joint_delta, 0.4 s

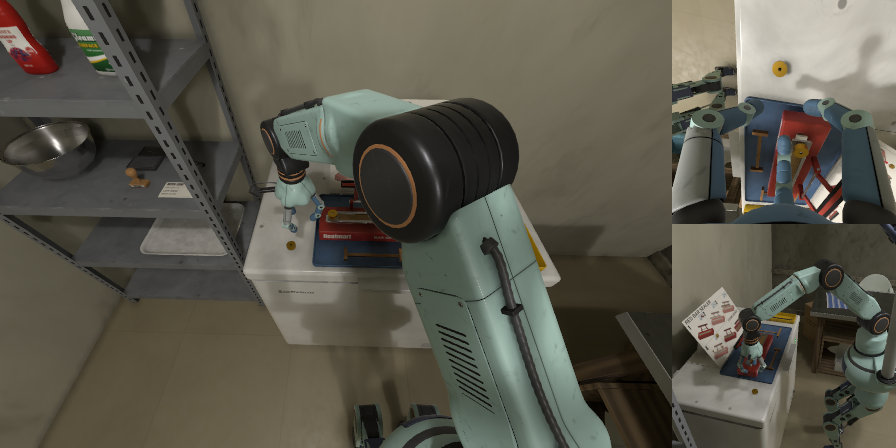R joints -32 36 78 -5 59 55, 491 307 124, 1 0 -100, 93 -36 1, 52, tips 0 -34 147, 29 17 147, -29 17 146. Torso joints 272. Base. Head 0 52. Camera 48 210 665, 62 0 -79, 0 -100 0

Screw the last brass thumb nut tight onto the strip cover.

R471553499494452182499t500500500i500499500m500500500 B500500500
